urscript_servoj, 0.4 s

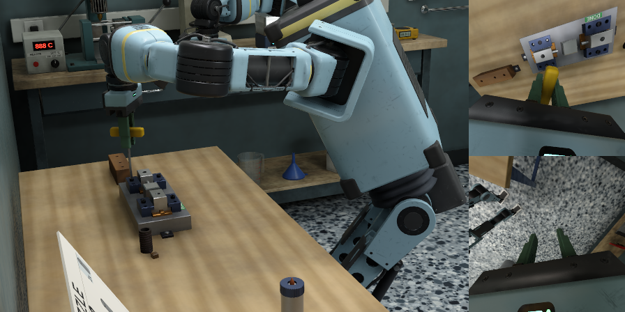R joints 136 55 -101 117 -77 90 -5, 441 -257 165, 0 -1 -100, 91 -42 0, 39. L joints 135 60 -105 107 -80 89 -133, 481 329 148, 0 0 -100, -3 100 0, 18. Torso joints 416. Base. Camera -73 1671 587, 21 -92 -32, -98 -21 -4
servoj([2.3766, 0.9621, -1.7713, 2.0362, -1.3506, 1.5702, -0.0816]) # right
rq_move(165) # right
servoj([2.3555, 1.0540, -1.8243, 1.8632, -1.4014, 1.5583, -2.3228]) # left
rq_move(214) # left
set_torso([0.416])
set_base([0.000, 0.000, 0.0000])

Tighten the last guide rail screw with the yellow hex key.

servoj([2.3300, 1.0597, -1.7908, 1.8655, -1.4102, 1.5734, -2.6724]) # left
rq_move(224) # left
set_base([0.000, 0.000, 0.0002])
